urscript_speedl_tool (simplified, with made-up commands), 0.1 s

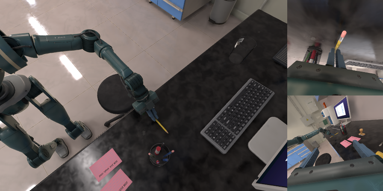R -517 541 -24, 93 14 33, 30 19 -93, 110. L 31 732 251, 42 77 -48, 77 -2 64, 6. Camera 776, -3 89 45, 100 3 0

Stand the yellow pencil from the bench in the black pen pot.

right: speedl(in_tool([0.000, 0.000, 0.000, 0.00, 0.00, 0.00]), a=5)
right: rq_move(0)
left: speedl(in_tool([-0.109, 0.005, -0.124, -0.08, 0.35, 0.88]), a=5)
left: rq_move(255)
